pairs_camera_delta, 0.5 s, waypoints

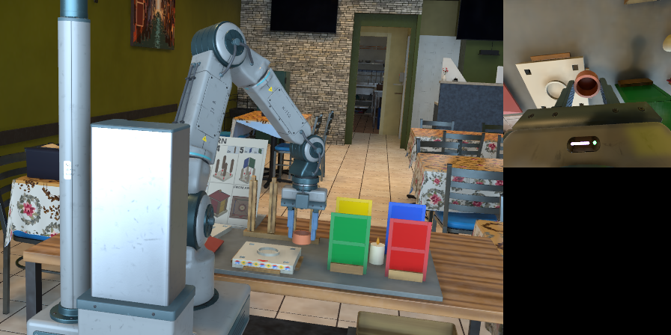R 129 170 1480, -4 98 18, 97 8 -21, 47. Base. Camera 504, 5 -98 -17

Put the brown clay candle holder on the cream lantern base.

position x=-81 y=-3 z=-15 rotation rx=-0.2 ry=-0.1 rz=+0.2 grip=-4 | base forward=+0 left=+0 turn_left=+0.0
